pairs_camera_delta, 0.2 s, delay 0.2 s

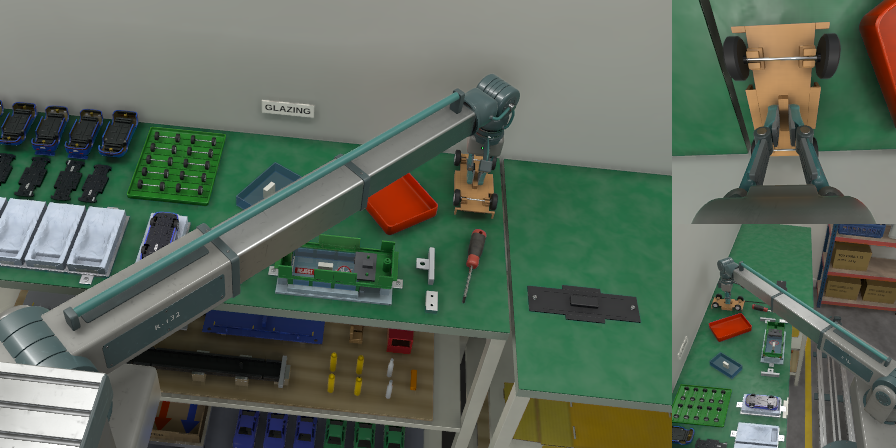R 309 -105 1853, -6 66 75, -99 -11 2, 10. Base. Camera 1337, 5 -67 -74

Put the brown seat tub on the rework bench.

position x=+0 y=+0 z=+0 grip=+21 | base forward=+0 left=+0 turn_left=+0.0
